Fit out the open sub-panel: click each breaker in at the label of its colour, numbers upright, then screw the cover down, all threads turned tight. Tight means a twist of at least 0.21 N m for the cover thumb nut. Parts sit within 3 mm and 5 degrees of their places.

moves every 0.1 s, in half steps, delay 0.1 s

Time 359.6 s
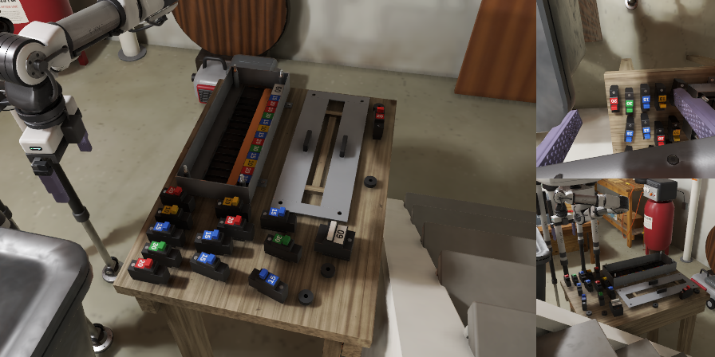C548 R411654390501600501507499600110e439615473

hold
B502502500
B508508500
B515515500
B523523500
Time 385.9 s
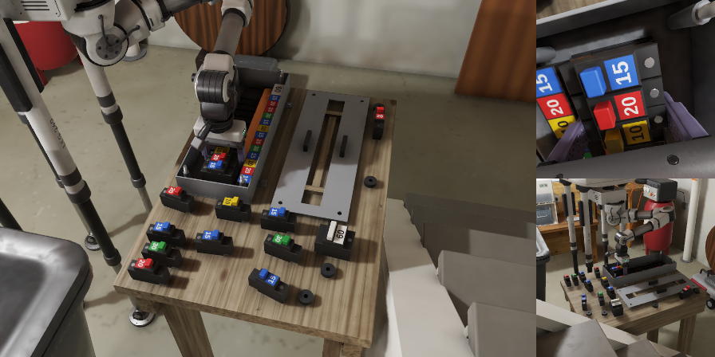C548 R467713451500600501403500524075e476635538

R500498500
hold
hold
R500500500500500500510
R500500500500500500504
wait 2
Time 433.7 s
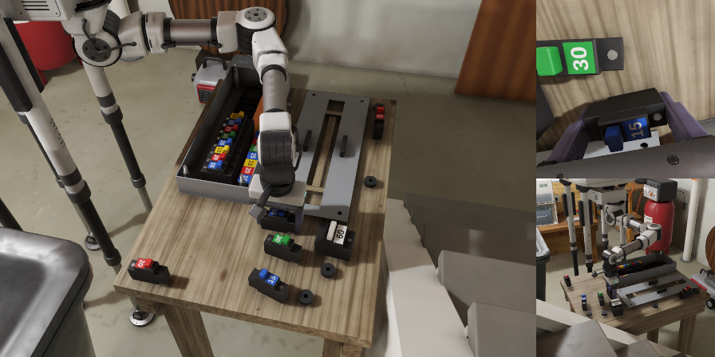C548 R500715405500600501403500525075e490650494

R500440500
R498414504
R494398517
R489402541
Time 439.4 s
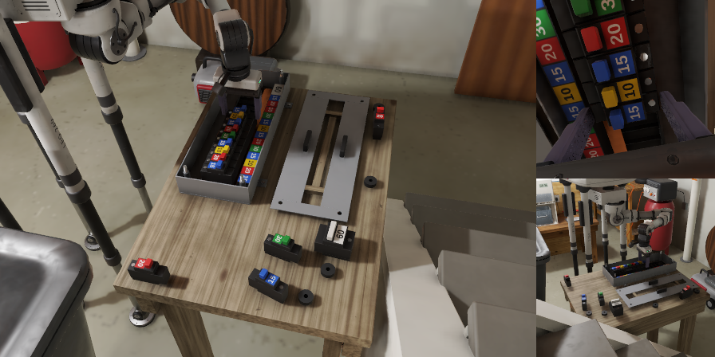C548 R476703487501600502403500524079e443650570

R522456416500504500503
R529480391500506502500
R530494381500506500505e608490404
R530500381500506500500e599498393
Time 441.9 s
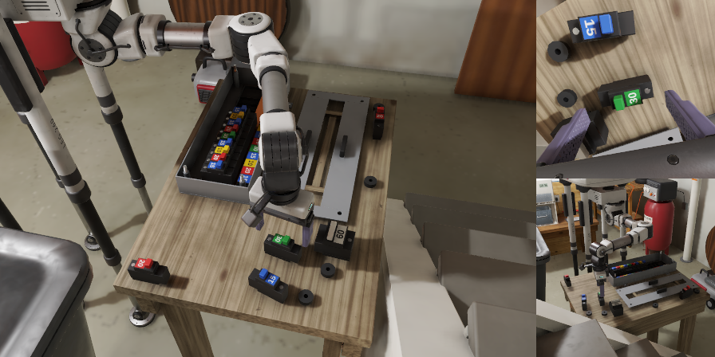C548 R502700387501600501409500542090e488643476

R500562500
R500560502500502500475
R500544500
R500526500500500500500
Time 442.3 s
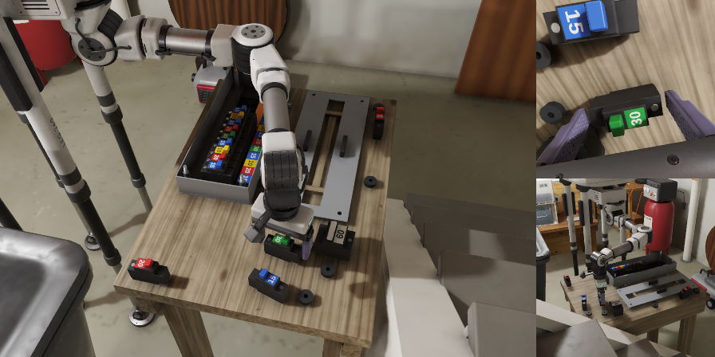C548 R502713387500600501410500543090e488650476

R500512500
hold
hold
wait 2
R500492500
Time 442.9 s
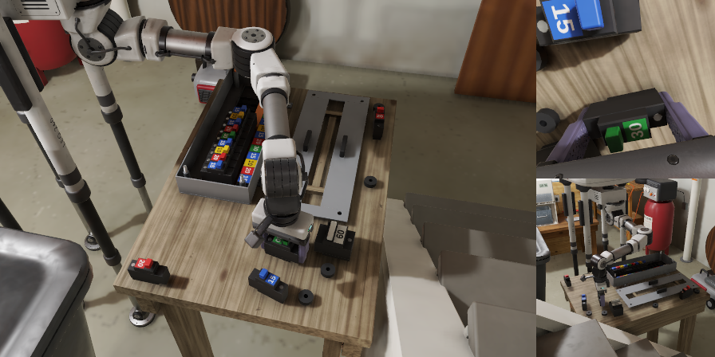C548 R502715387500600501410500543075e488652476

R500476500
R500444500
R500416502
R496400516
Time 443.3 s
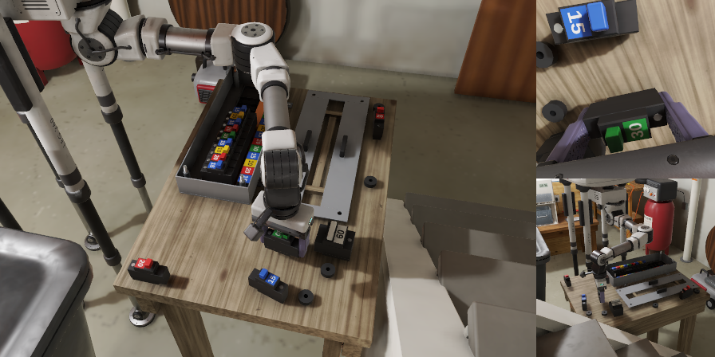C548 R502707387501600500410500543075e488649476

R492402535502498500500
R484434571500496500500
R476474604500494502500
R472496620502492502500
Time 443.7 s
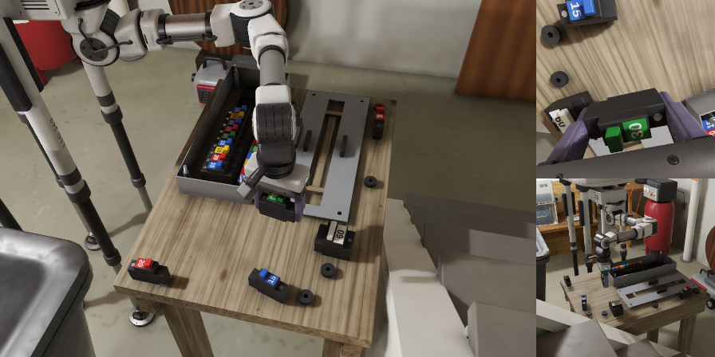C548 R498691402501600500409501541075e489638491

R472500622502492502500
R472502622500494502500e480508621
R472502624500494502500e472514620
R472500624502494502500
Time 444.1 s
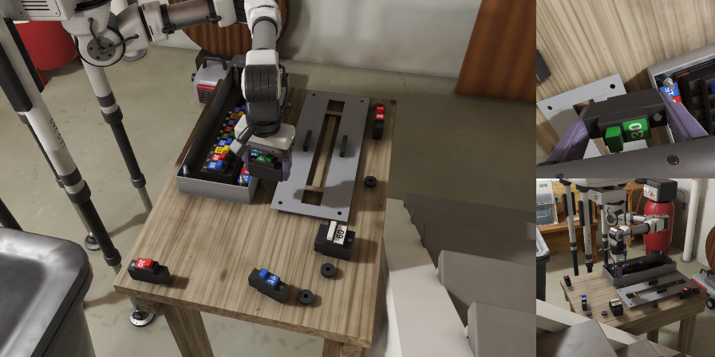C548 R493691428501600500407501536075e485640518

R472500622502494500500
R472502622500492500500
R472500622500492502500
R472500622502494502500
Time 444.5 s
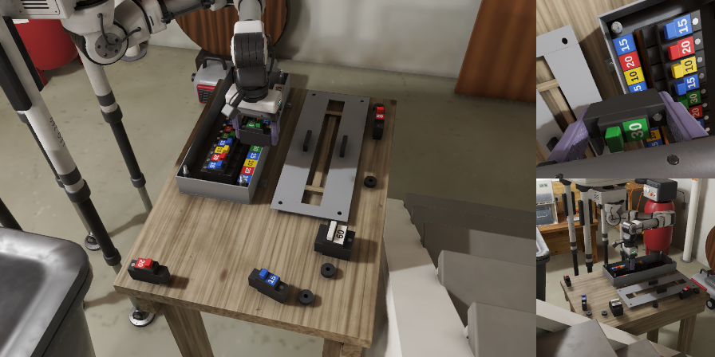C548 R487690452501600500405501531075e477640537

R472502622502494502500e409516606
R472500624500494500500e396522601
R472500620500494500500
R476502608500494500500
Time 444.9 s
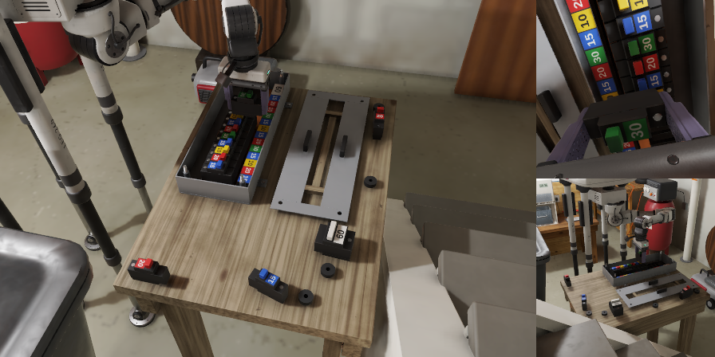C548 R481690478501600500404501527075e457643560

R480506588500494502500
R490516553
R498522520
R500516502502500500500
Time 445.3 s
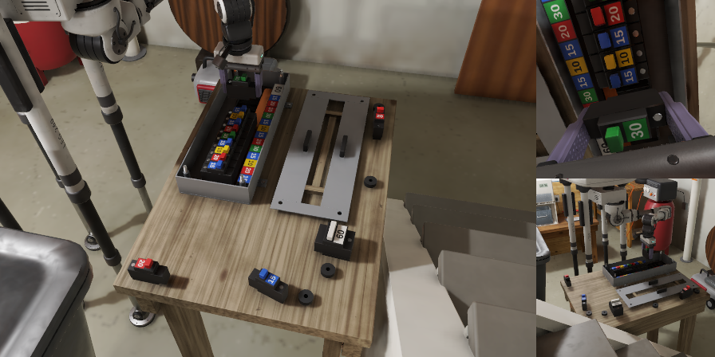C548 R478693494500600500403500524075e438647573

R500506500
hold
hold
R500510500
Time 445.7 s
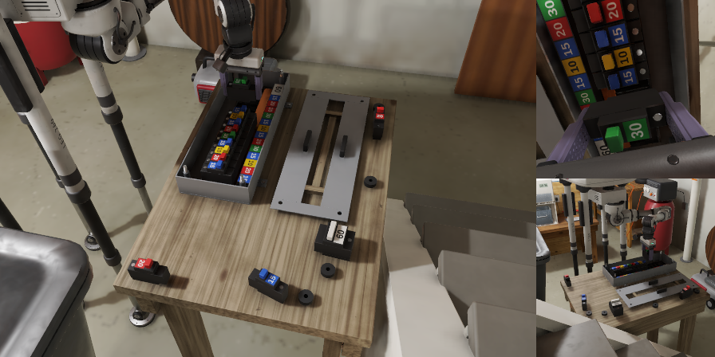C548 R478694494500600501403500524075e438648573

R500526502
R500542502
R500554502502500498500
R500554500
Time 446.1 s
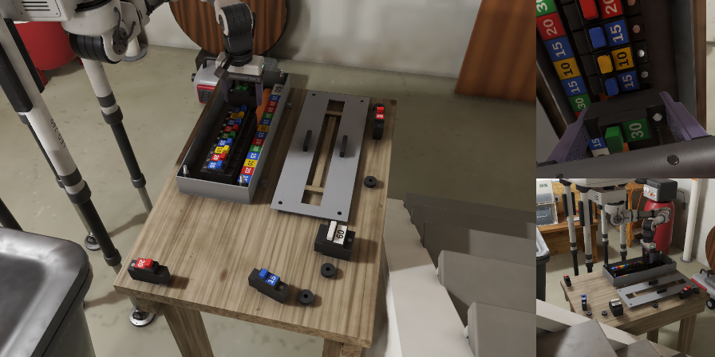C548 R478701494500600501403500524075e437651573

R498546500
R498534500
R500528500
R500524500e498522498
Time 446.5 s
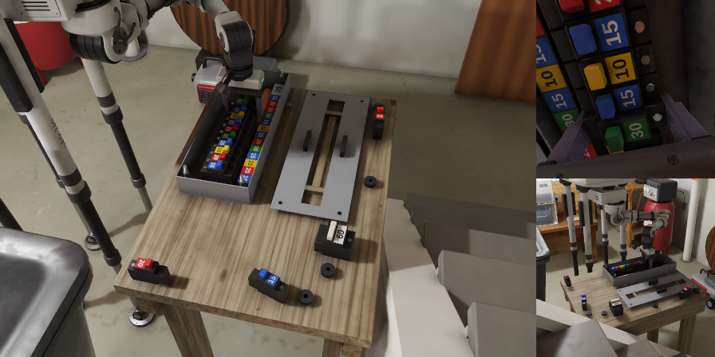C548 R478711494501600502403500524075e436655573

R500524500e496520502
R500524502
R500530502
hold
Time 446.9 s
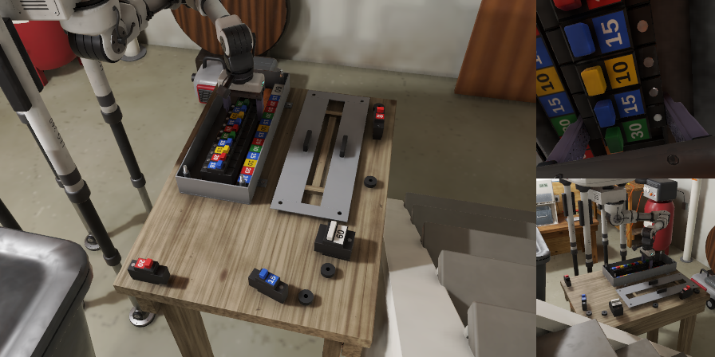C548 R478712494501600501403501524075e436657573

hold
R500526502
R500522502
R500512502
R498504502
R498500502
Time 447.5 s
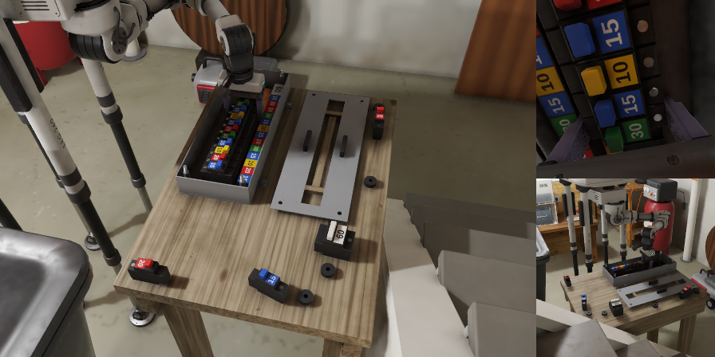C548 R478712494501600501403501524075e436657573

R500498502
hold
hold
R500500502502500502510
R500502502502500502504
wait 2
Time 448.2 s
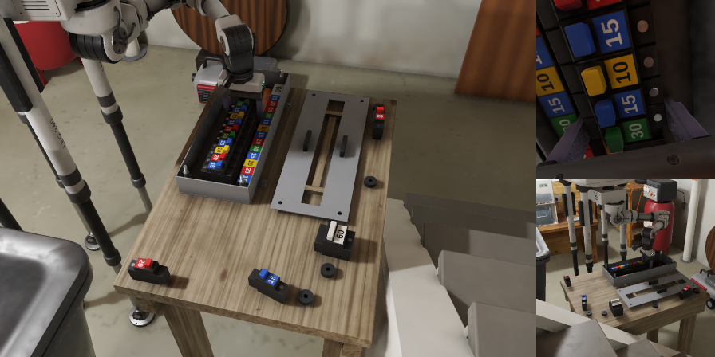C548 R478712494501600501403501524075e436657573

hold
R504502500500498500500
R500498500
R500494500
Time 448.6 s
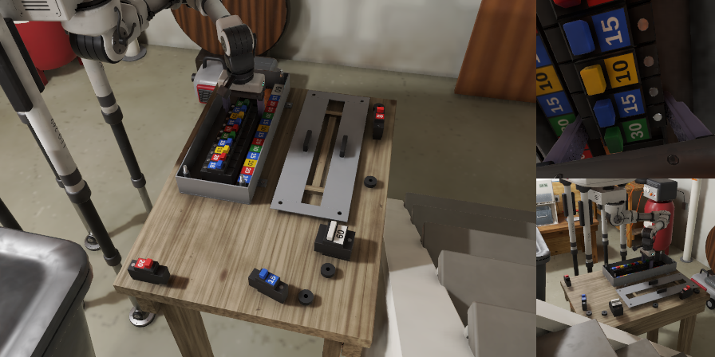C548 R478712494501600501403500523079e436657573

R500484500
R500472500
R500446498
R497426492500506500500
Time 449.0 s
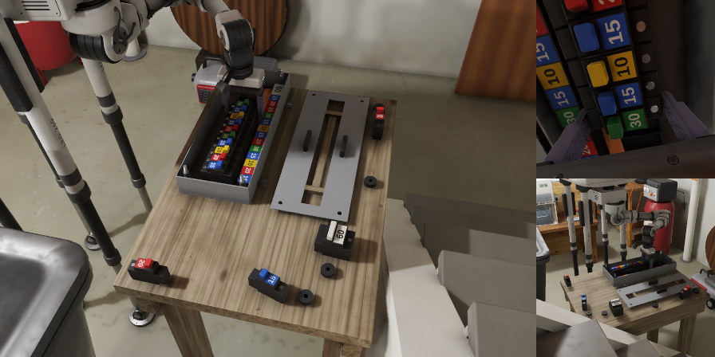C548 R478708494500600501403500523079e436655573

R485434458500532500500
R471456422498558502503e571484462
R462478395496576502500e593500442
R457494384496586502504
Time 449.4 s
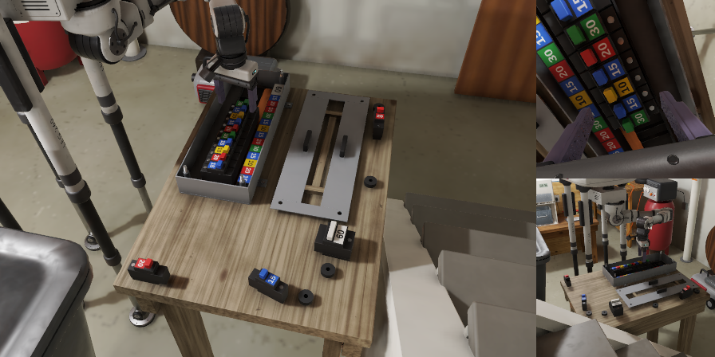C548 R473695482500600500414500551079e445649569

R457500382496590500500
R457500382496590500505
R455500382496588500500
R455502382494588499500
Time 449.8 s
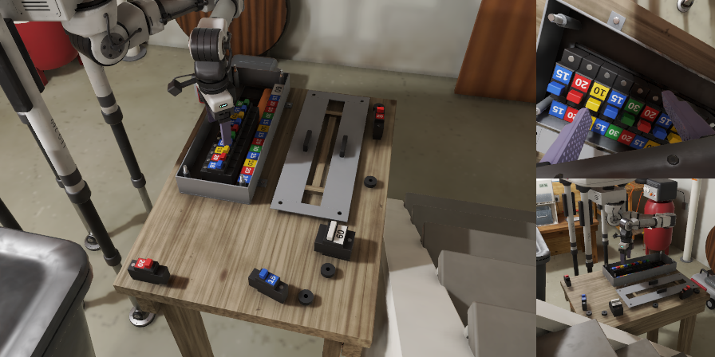C548 R463695453500600498473502596084e473648543

R457502382494588497500
R457500382494588497503
R455500382494588497500
R457500382494588495500e536508363
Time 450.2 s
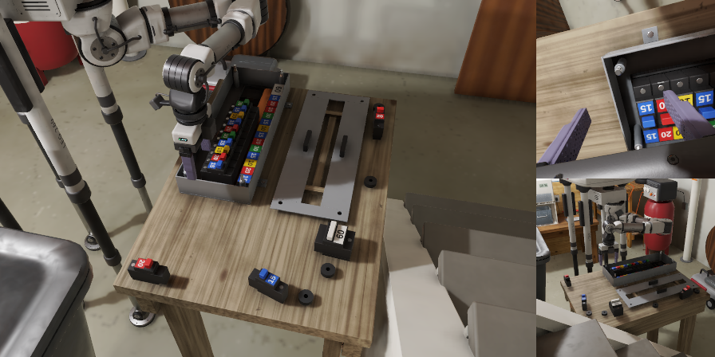C548 R454695431499600495531505595087e484648522

R457500382494588495500
R457500382493588495500
R457500382493588493500
R457500382493588493504
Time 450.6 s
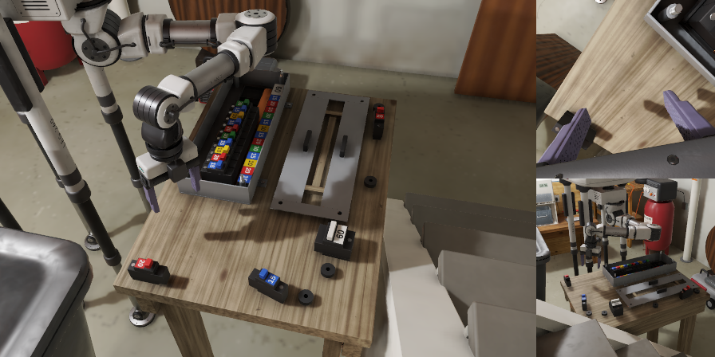C548 R445695405498600493584506555087e490649491

R459500387493584493500
R464500395493578493500
R470498412495566493500
R478500431495550493500
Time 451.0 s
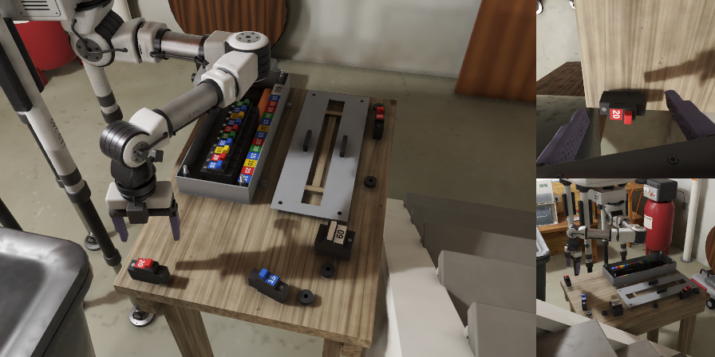C548 R436695382497599490600502496091e486647465

R489510458496530496500
R496518483498514500500
R500514496
hold
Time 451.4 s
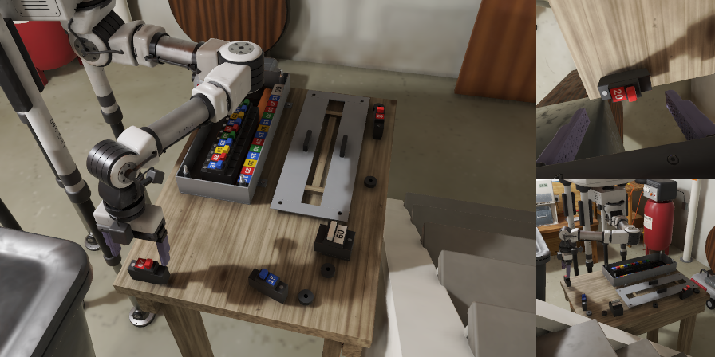C548 R433698374497599489597500476091e483648456

hold
hold
R500508500
R500520500
R502540500e500528502
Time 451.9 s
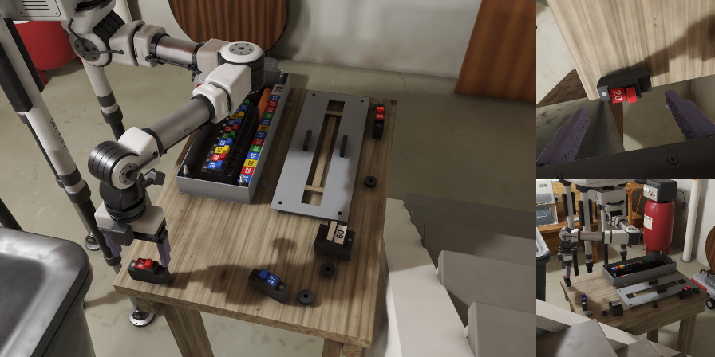C548 R433698374497599489597500476091e483648456

R502556498
R500564500
R500560500500500498474
R502544500
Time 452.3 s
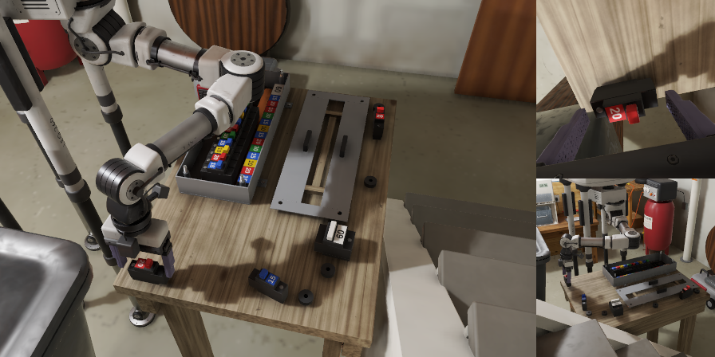C548 R433709374497599489597500476091e483655457

R500528500
R500514500
hold
hold
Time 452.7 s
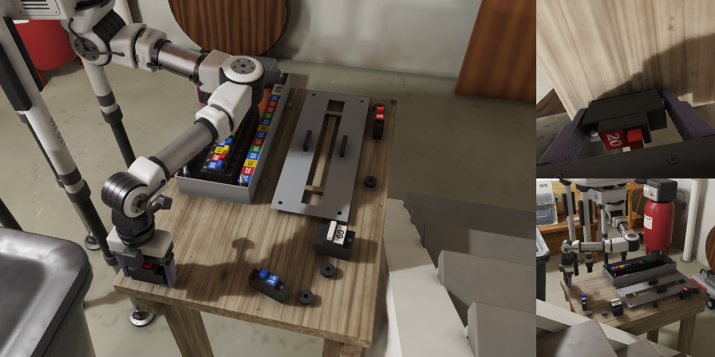C548 R434716374498599489597500476079e482657457

hold
hold
hold
R500486500
R500470500
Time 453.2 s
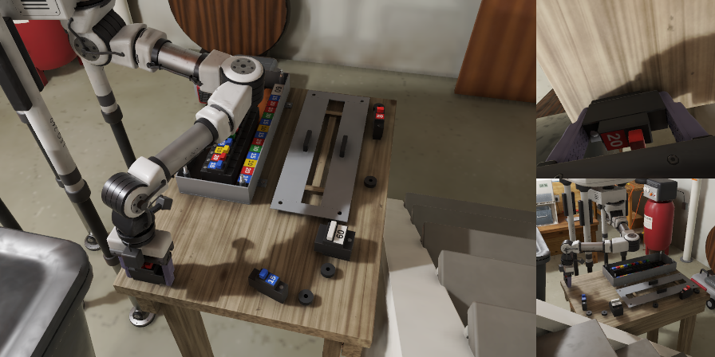C548 R434716374498599489597500476076e482657457

R500442500
R500420502500498502500
R503404510500484502500e505460507
R507404523502466504500
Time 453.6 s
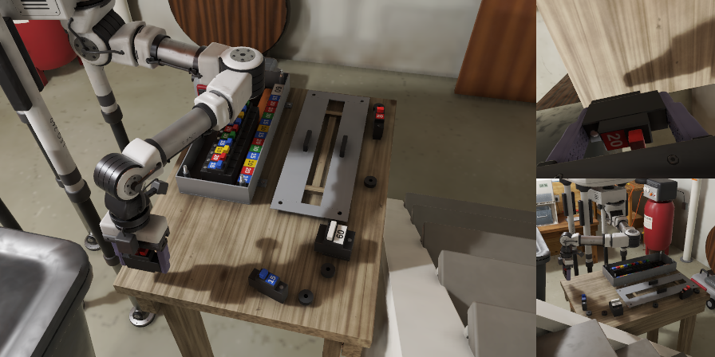C548 R434702374497599489598500478076e483651457

R515434544503440508500
R521470559503416510500
R524494567503406510500
R524500567503404510500e518504571
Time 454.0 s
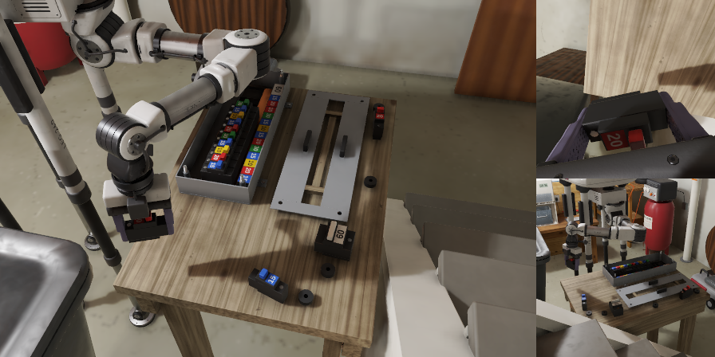C548 R438690384498599489596505528076e486645465

R524502567503402512500e512510568
R524502567503402512500
R524502567505404513500
R524498567505404513500
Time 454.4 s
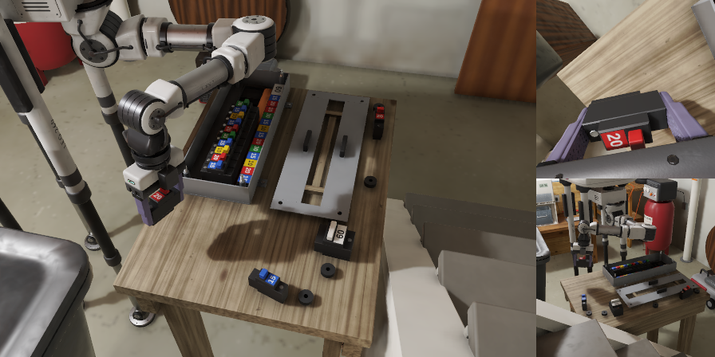C548 R443691399498599488551511585076e489646481

R524500567505402511500
R524500567503402510500
R524500567503404510500e493506580
R524500567503404512500
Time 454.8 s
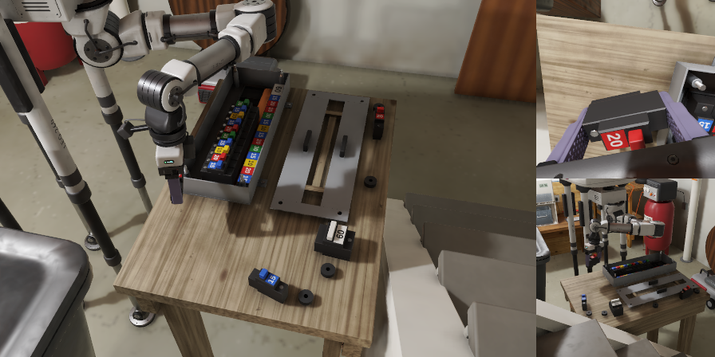C548 R449691416498599489472510595076e489646503

R524500567503402512500
R524500567505402513500
R524498567505404511500
R524500567503404510500
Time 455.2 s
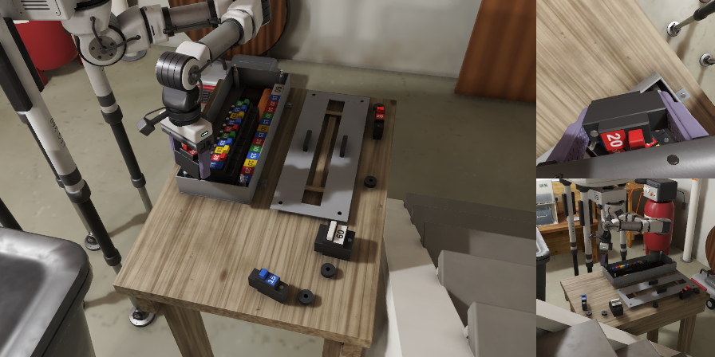C548 R454691431498599489414504551076e484645522

R524500567503404510500e462498582
R524500567503402512500e458502582
R524500567503402512500
R524500567503404510500
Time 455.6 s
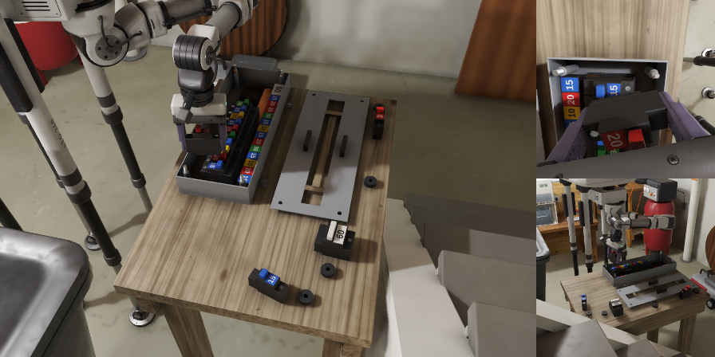C548 R459690443497599488401496489076e478646536

R524502567505404511500
R526498567505404513500
R524498567503404512500
R524500567503404510500e435496559
